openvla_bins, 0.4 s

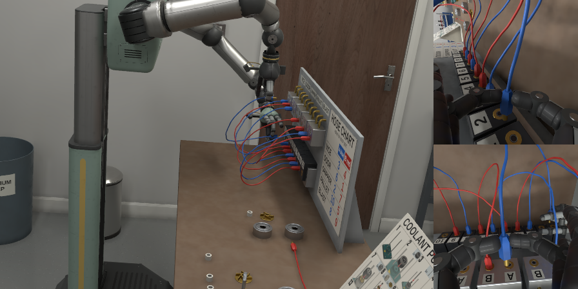R 184 -165 2070, -6 92 39, -6 -39 92, 7, tips 0 -14 126, 23 78 145, 0 10 130, -23 77 145. L 226 -28 2276, 7 76 -65, -10 65 75, 8, tips 0 15 127, 23 -87 141, 0 -10 130, -23 -78 145. Base. Camera 818, 9 -94 -34

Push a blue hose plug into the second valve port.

128 128 128 128 128 128 0 128 128 127 128 128 128 128 128 129 128 128 128 127 137 113 128 128 128 0 128 128 128 128 128 128 128 128 128 128 128 128 128 128 128
